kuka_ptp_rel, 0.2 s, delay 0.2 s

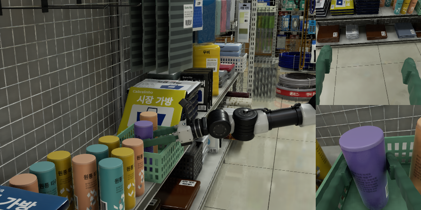R joints 27 12 23 94 9 -16 16, 592 -662 110, 80 -54 -26, -56 -83 -1, 59. L joints 98 117 -53 118 -33 47 -110, 467 491 526, 53 -66 -53, -82 -56 -12, 124. Torso joints 268. Camera 1089 454 571, -42 -87 -27, -90 44 -1

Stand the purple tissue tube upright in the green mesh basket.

R: PTP_REL {A1 -0.06, A2 -0.03, A3 0.00, A4 0.18, A5 0.02, A6 -0.11, A7 -0.02}
R: GRIP(78.1)
